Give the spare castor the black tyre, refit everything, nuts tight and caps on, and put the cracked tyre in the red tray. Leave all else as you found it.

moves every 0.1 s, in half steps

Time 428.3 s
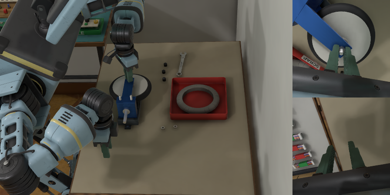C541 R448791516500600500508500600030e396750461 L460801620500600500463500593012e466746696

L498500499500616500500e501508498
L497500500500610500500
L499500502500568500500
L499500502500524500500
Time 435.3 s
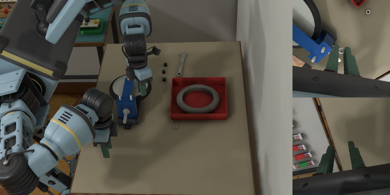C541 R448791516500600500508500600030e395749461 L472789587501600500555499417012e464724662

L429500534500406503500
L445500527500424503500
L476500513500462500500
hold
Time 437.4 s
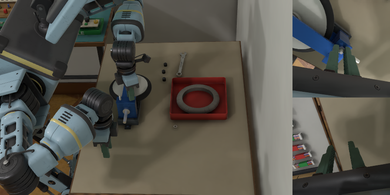C541 R448791516500600500508500600030e395749461 L463799592500600501526500403012e466727666

L498504499499614502500e507522504
L498504499500614500500
L498504499500614500500
L498504499502614501500
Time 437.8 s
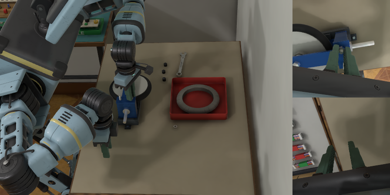C541 R448791516500600500508500600030e395749461 L463800592500600500445500417012e467731667

L497504497502616501500
L497502497500614500500
L497502497499612502500e504518501
L497502497500612503500
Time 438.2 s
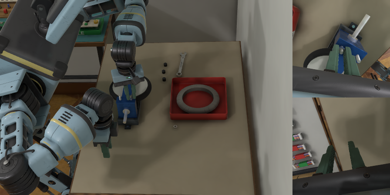C541 R448791516500600500508500600030e396749461 L463800592500600501401501487012e469736667

L497502497500614500500
L497502497499614502500
L497502497500614503500e503514500
L497502497502616501500
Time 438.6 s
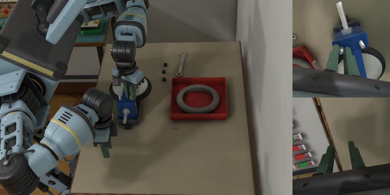C541 R448791516500600500508500600030e396750461 L463800592501600500425500566012e470740668

L497502497502616501500
L497502497500614503500
L497502497500614503500e503514500
L497502497500614503500
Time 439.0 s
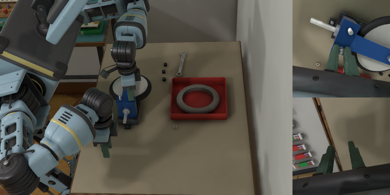C541 R448791516500600500508500600030e396750461 L463800592500600500500500600012e470743668

L497500497500614500500
L497500497500612500500
L497500497502614501500e501508498
L497500497502614501500
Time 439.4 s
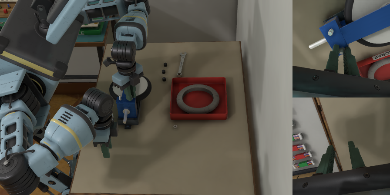C541 R448791516500600500508500600030e396750461 L463800592501600500576499565012e471746668

L497500497502604501500
L497500497500566500500
L497500497499524502500
hold
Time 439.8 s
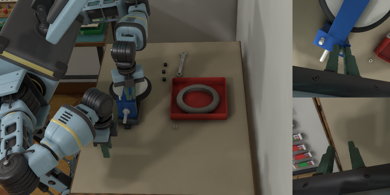C541 R448791516500600500508500600030e396750461 L463800592500600501598500522012e471747668

hold
L497500497500454500510
L498500499500404500500e499488502
L498500499499388502500
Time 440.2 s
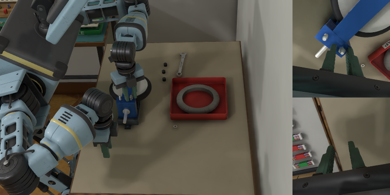C541 R448791516500600500508500600030e395749461 L463800591500600501584499554022e471746667

L502498501499386502500
L502500501500386500500e499486502
L500500500500384500500
L498500499500386500500
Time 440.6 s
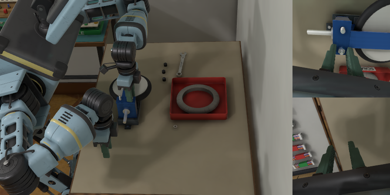C541 R448791516500600500508500600030e396750461 L463800591500600500513500599022e470744668

L500498500500386500500
L502500501500384500500e497484500
L502500501500384500500
L500500500500386500500
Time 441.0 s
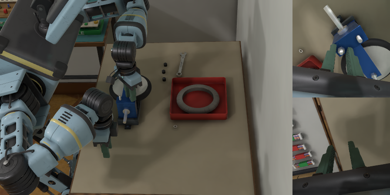C541 R448791516500600500508500600030e396749461 L463800592500600501432499574022e470741668

L500500500500386500500e496478499
L500500500500386500500
L500500500500386500500
L500500500500386500500
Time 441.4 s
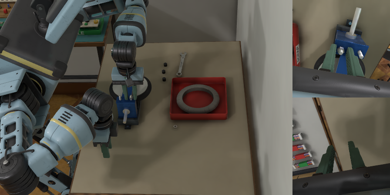C541 R448791516500600500508500600030e395749461 L463800592499600500400499496022e469737667

L500500500501384498500
L500500500500386500500e493474496
L500500500498384499500
L500498500500384500500
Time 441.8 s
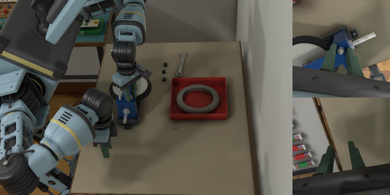C541 R448791516500600500508500600030e395749461 L463800591500600500439500421022e468732667

L500500500500386500500
L502500501500386500500
L499500502500386500500
L500500500500386500500e490472494
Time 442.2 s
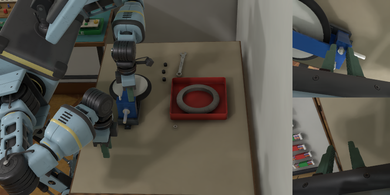C541 R448791516500600500508500600030e396749461 L463800592500600500522500402022e466728666

L500500500500402500478
L500500500500484500500
L500500500500570500500
L500500500500608500500
